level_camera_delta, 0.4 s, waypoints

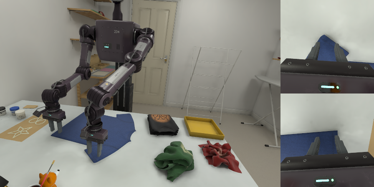R -443 506 696, 0 100 0, -97 0 26, 40. L -181 508 543, -2 100 -8, -97 0 26, 40. Base. Camera 548, 2 34 94, 100 -7 0

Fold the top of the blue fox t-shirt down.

R500520500 L496519499499500500500 B500500500
